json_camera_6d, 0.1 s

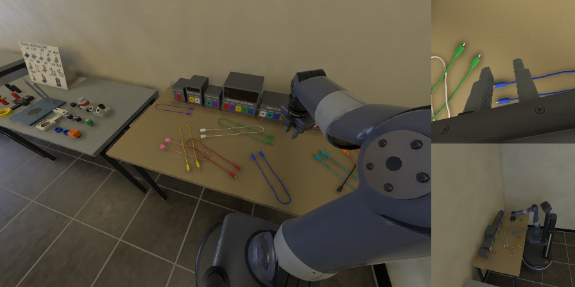R 301 -43 574, 23 52 82, 43 70 -57, 28. Base. Camera 593, 0 -61 -79
{"arm": {"position": [0.301, -0.043, 0.574], "rotation": [0.874, -0.482, 0.062, 0.429, 0.705, -0.565], "gripper": 0.028}, "base": [0.000, 0.000, 0.000]}

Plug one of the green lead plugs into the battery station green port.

{"arm": {"position": [0.289, -0.067, 0.613], "rotation": [0.929, -0.337, -0.154, 0.180, 0.774, -0.608], "gripper": 0.025}, "base": [0.000, 0.000, 0.000]}
